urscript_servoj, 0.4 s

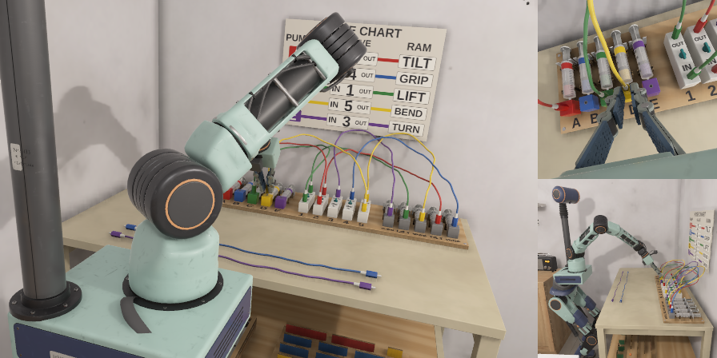R joints -141 -53 -119 107 -100 39 78, 673 38 878, 60 -1 -80, 0 -100 0, 13. Torso joints 296. Camera -521 -281 1295, 92 24 -31, 28 -96 7
servoj([-2.4568, -0.9179, -2.0753, 1.8606, -1.7386, 0.6884, 1.3531])
rq_move(232)
set_torso([0.296])

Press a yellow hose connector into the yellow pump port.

servoj([-2.4665, -0.9424, -2.0935, 1.8644, -1.7799, 0.6874, 1.3843])
rq_move(242)
